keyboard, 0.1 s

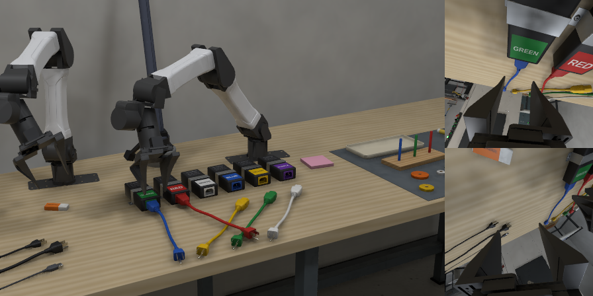R -426 597 1493, 49 80 -34, 83 -32 46, 75. L -182 651 1541, 21 84 -50, 89 4 45, 52. Camera 719, 0 33 94, 100 1 0

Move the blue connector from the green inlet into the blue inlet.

L> f2
